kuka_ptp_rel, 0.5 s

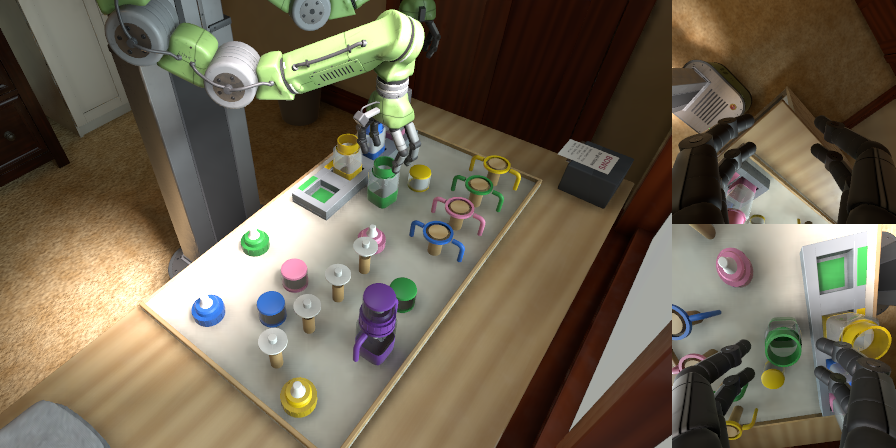R joints -35 6 43 64 122 145 -14, 462 67 136, 0 1 -100, -99 16 0, 72, tips 18 -44 146, 18 44 147, -18 44 147, -18 -44 146. L joints 58 -32 70 75 120 148 -70, 263 484 141, 0 0 -100, 68 74 0, 66, tips 18 41 146, 18 -41 146, -18 -41 146, -18 41 146. Torso joints 715. Base. Camera 883 -626 760, -43 54 -72, 78 62 0

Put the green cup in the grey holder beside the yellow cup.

R: PTP_REL {A1 0.27, A2 0.63, A3 -2.89, A4 0.83, A5 2.27, A6 -2.90, A7 2.24}
R: GRIP(72.6)
